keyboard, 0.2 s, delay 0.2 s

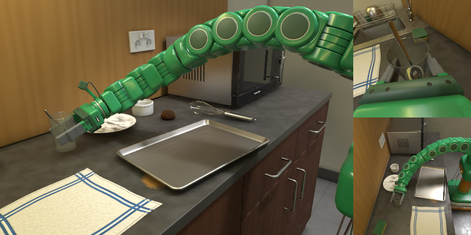R -340 308 744, -76 37 -54, -58 0 81, 67. Camera 374, -1 33 94, 100 2 0

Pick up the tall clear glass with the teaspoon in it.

> d1 r5 x10
